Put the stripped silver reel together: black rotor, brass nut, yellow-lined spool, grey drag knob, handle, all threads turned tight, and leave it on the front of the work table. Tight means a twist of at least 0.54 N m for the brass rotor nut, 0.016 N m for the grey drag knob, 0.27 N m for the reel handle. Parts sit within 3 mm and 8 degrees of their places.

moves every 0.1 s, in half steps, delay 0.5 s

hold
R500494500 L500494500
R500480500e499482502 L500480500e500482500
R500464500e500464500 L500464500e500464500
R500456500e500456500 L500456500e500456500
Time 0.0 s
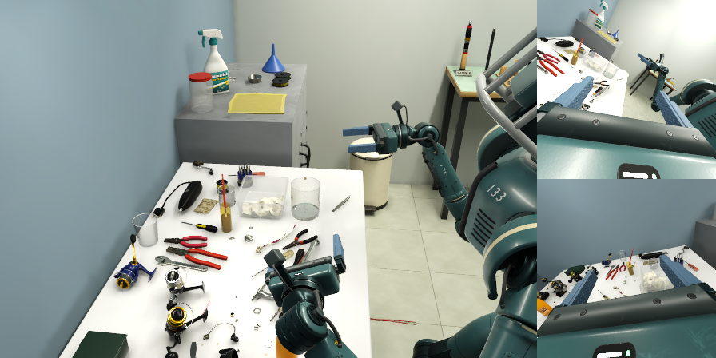C529 R552645563400506502502504600110e644704541 L516643439509507599593464493110e567683360

R500458500e500458500 L500458500e500458500
R500464500e504460495 L500464500e503462499
R500478500e505474494 L500480500e504474500
L500494500
hold
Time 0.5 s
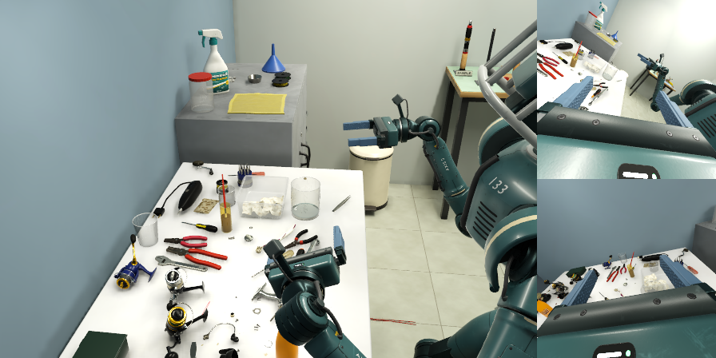C529 R552638563400506502502504600110e643697541 L516636439510507599593464493110e567676360

R500500500
hold
hold
B500499501
B502496504
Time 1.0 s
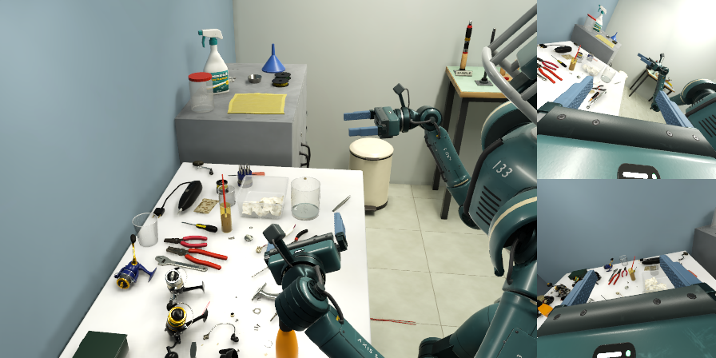C529 R552633563400507502502504600110e644691541 L516631439509507599593464493110e567670360

B503492509
B505488513
B507484517
B508480522
B509477526
B511474529
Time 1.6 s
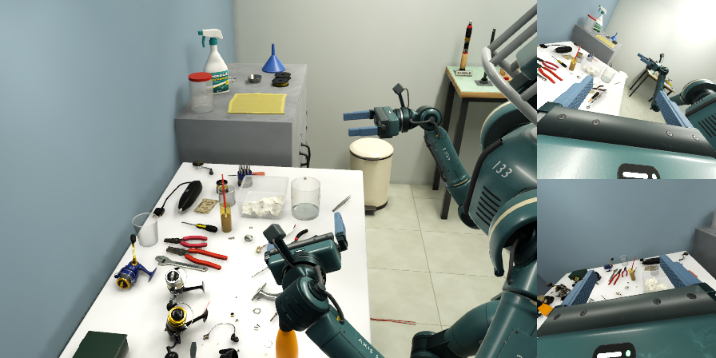C529 R551633564400506501502504600110e643691543 L516631439509506599593464494110e568670361

B513471532
B514469535
B515467536
B515465538
B516464540
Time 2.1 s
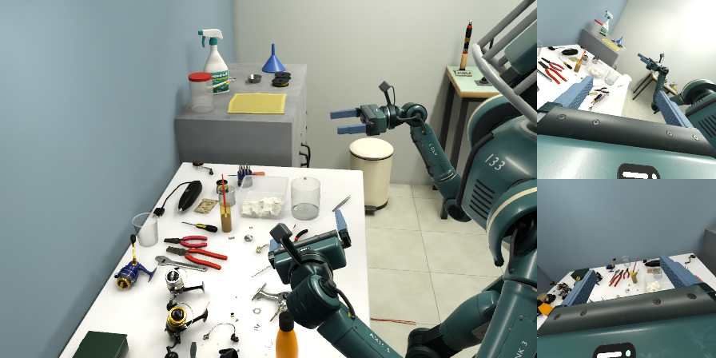C529 R542633568400506493494504600110e634691555 L517631440501507600593464502110e576670367

B516464541
B516463541
B516463541
B516464540
B515466539
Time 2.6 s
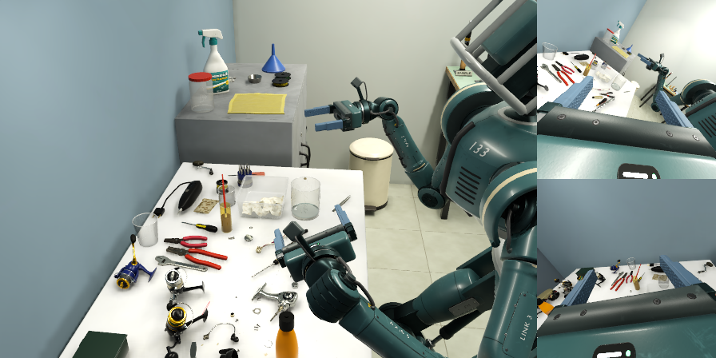C529 R524633573402506479480504598110e617691573 L517631443487507599592464515110e586670379

B515467537
B514469534
B512471531
B511474529
B510477526
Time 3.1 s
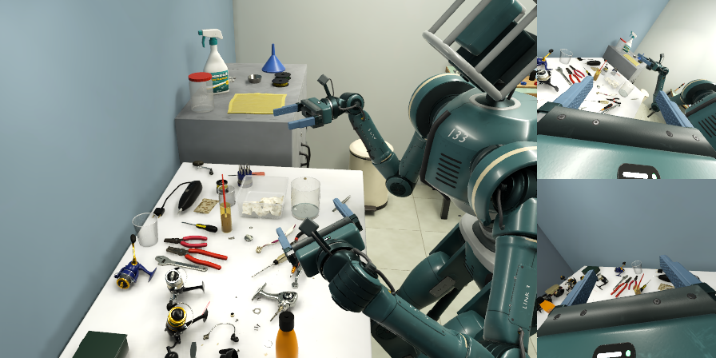C529 R504633575407506464465504593110e595691590 L517631446471507596589464529110e595670394

B508481522
B506484517
B505488513
B504492509
B502496505
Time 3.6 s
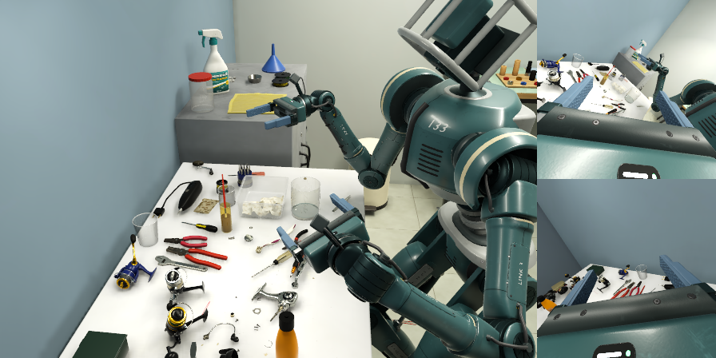C529 R487633575412506453453504588110e577691601 L517631449460507591584464540110e601670406

hold
hold
hold
hold
R489498495513498500460 L487512500495498497462
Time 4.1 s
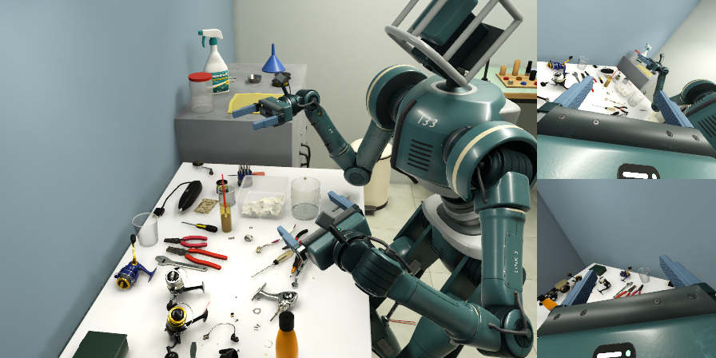C529 R480633574415506448448504586110e570691604 L517631449455507589582464545110e602670410

R479498488529496499460 L469528501487494494500
R478496476549492499460 L446548501479488488500
R485492466567486499460 L428566497470482484500
R507492457579480498460 L418578492463480480500
R528498451580474496460e412398558 L416584486460478477500
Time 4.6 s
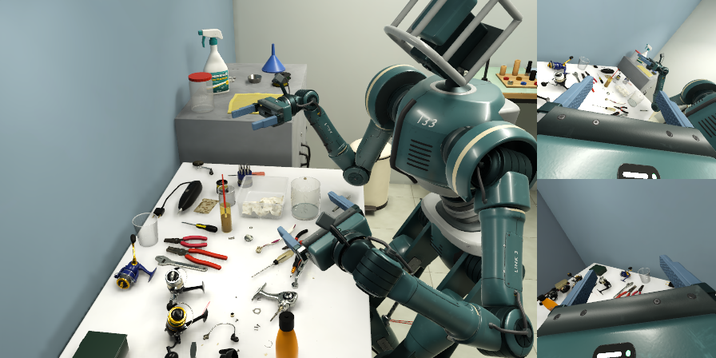C529 R479633573415509448448501585108e568690606 L516632449454508588582464546107e602670410

R536508444579468493460e413400529 L416586480457476473500
R534520439575462492500e416410500 L420586473457474469500
R527534429573456491500e417428469 L424588464456472463500
R523546420568452488500e422444445 L431588458454470458500
R521556410560450486500e433440446 L442582455452468453500
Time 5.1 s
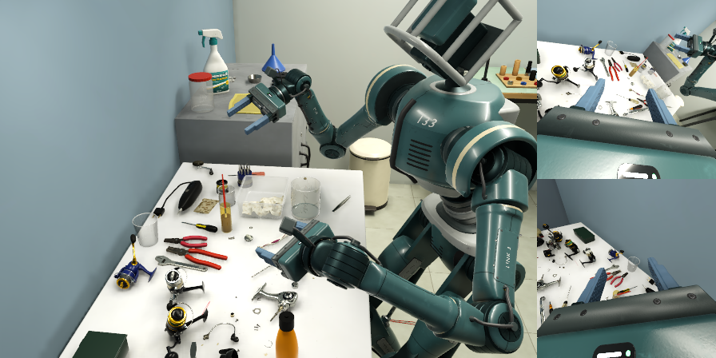C529 R479632563424543452436454561063e547670623 L496650448446541574567469567072e592663408

R520564403553450486500e441430452 L455576454453466449500
R518570407545452484500e450432447 L472564460459468452500
R516572406539452483500e457452428 L484560468467474458500
R515572403534454485500e464468418 L493560481478484472500
R516574401530456483500e471482404 L497562492489492486500
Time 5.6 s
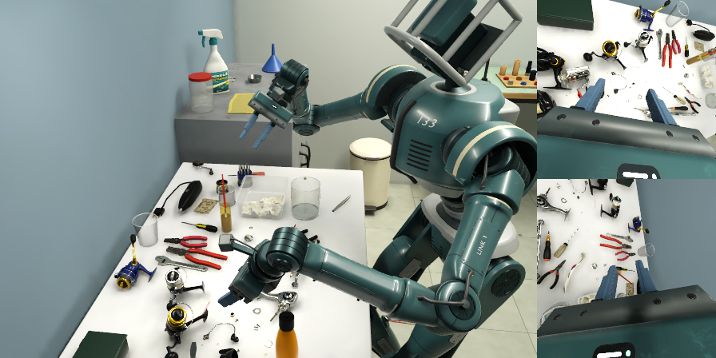C529 R486642542447578467419442492032e525649615 L477675439456583533538483591072e571653413

R514572405525458481500 L500548496495496496500
R515572403522458482500 L500534500
R513570402520458481500 L500516500
R513570402518458480500
R512572410515462483500 L500500500
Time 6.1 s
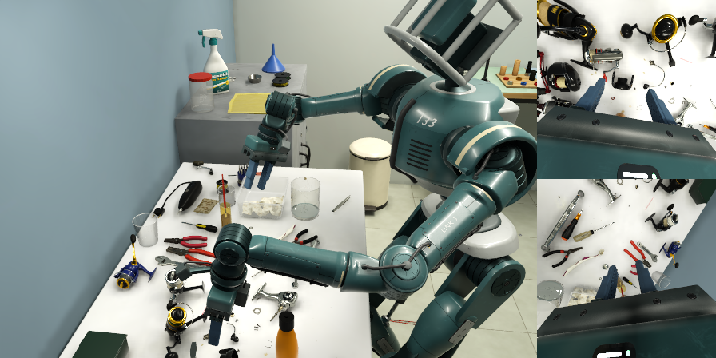C529 R490662516472595483428468439032e513637595 L473692432483598503516499599072e556647424

R509572425510468485500
R507574448505480489500
R505572471503490495500
R502556486
R502538496498498499500
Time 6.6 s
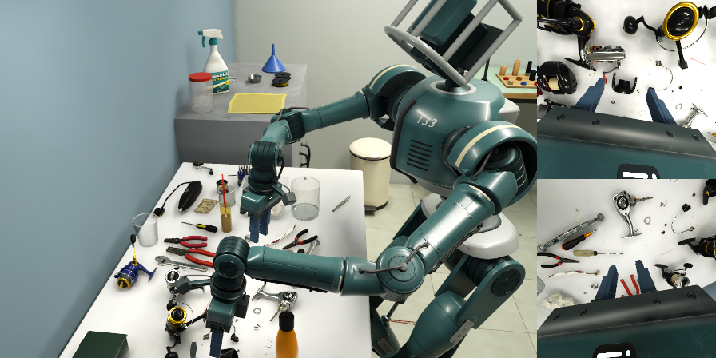C529 R492681491494600497454495411032e514638565 L473697432483598503515500599072e557649425

R500518500
R500506500
hold
hold
hold
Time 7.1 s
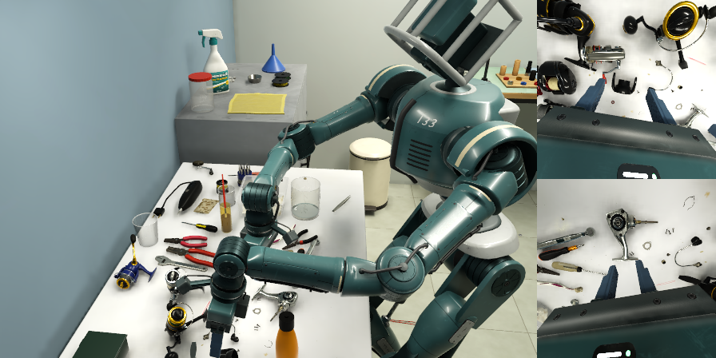C529 R493697483500600500464500407032e518643554 L473697432483598503515500599072e557649425

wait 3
R502508501 L500506500500500500492
R504516500500502500500 L502514501
R508526497 L502528501500498500500
R511534496500502500500 L502538501
R509536500 L502540501500498500500
R507536499 L502540501500498500500
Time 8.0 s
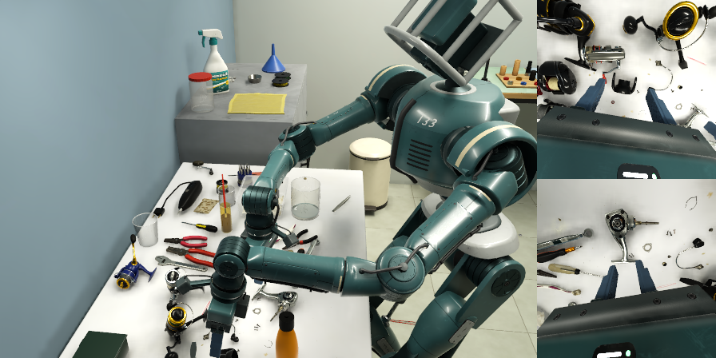C529 R494699483500600500464500407032e518643554 L473697432483598503515500599072e557649425

R503532499 L502536501500498500500
R500528500 L500530500
R500520500 L498526499
R501512498 L500524500
R501506498 L500518500
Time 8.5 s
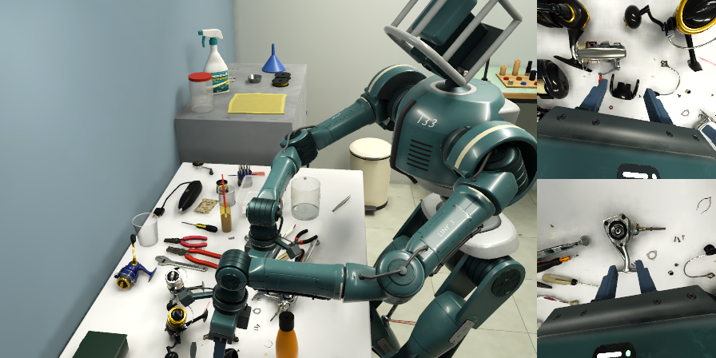C529 R496708482500600500463500407032e520647554 L473707433483598502514500599064e557652427

R500502500 L500510500
L500504500
hold
hold
R500502500
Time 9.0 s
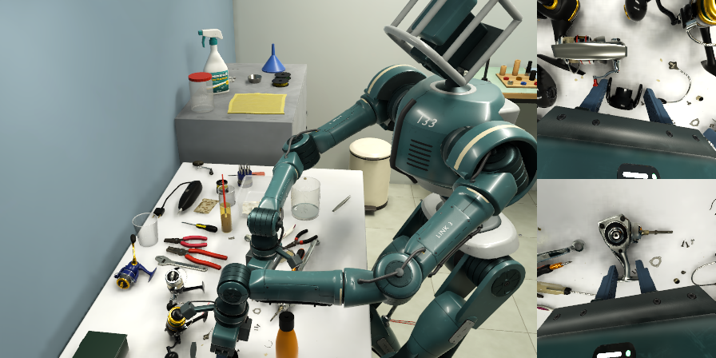C529 R496713482500600500463500407032e521649553 L473714433483599502513500599064e557654428

R500506500
R500510500
R500510500
R500510500
R500500500
hold
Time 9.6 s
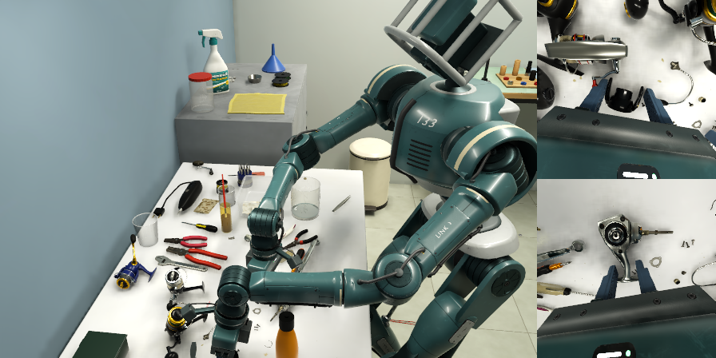C529 R496713482500600500463500407032e521650553 L473715433483599502513500599064e557654429

hold
hold
hold
hold
R500500500500502500468 L500500500500500500460
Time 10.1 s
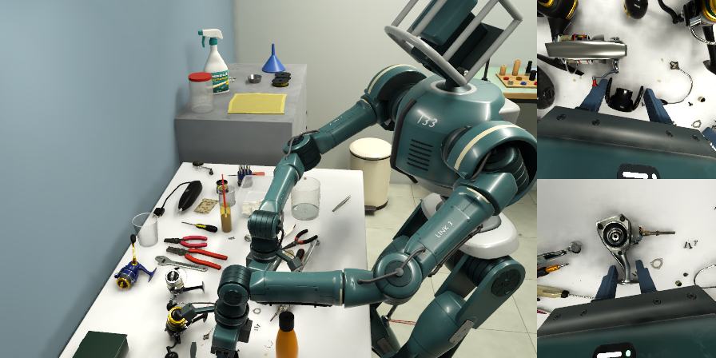C529 R496714482500600500463500407032e521650553 L473714433483598502513500599064e557654429

L500500500500500500460
L500500500500500500460
L500500500500500500490
L500500500500500500490
L500500500500500500490
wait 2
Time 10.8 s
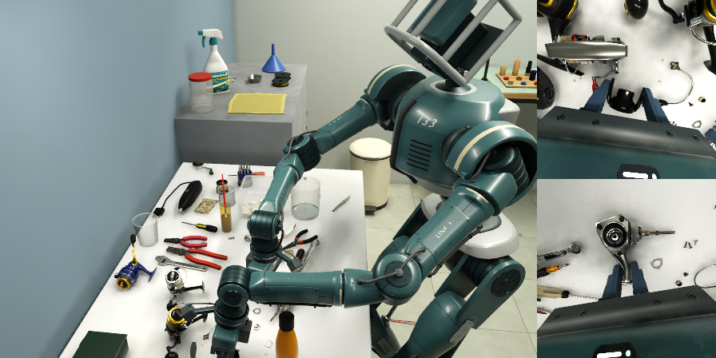C529 R496714482500600500462500408014e521650553 L473714433483598502513500599056e557654429

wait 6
R500488500 L500486500
R500472500 L500466500
R502450501 L501440498
R507434503495504497500 L502422501
R521426512482516496500 L502410505502498501500
R535428524470530492500 L506410516505496503500
R548430534458542486500 L514420540512492508500
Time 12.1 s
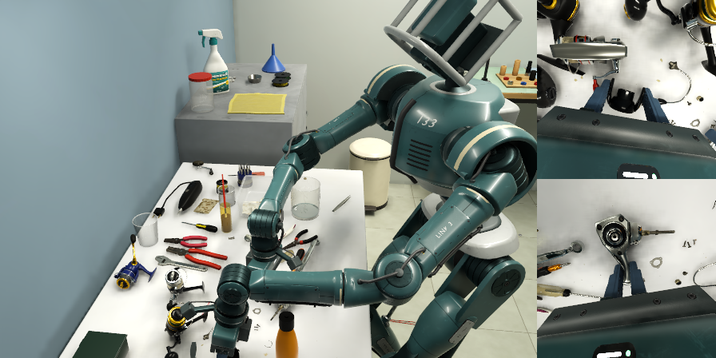C529 R496711482500600500462500407013e521649553 L473711433483598502513500599056e557653428

R559426544450550480500e507546634 L521432568523486513500
R561422549448552475500e523548633 L528446593532480517500
R558416550447548472500 L534448609537476520500
R555416548452542470500 L539448614542476520500e533548500
R547420545458536471500 L541442613542476518500e530550508
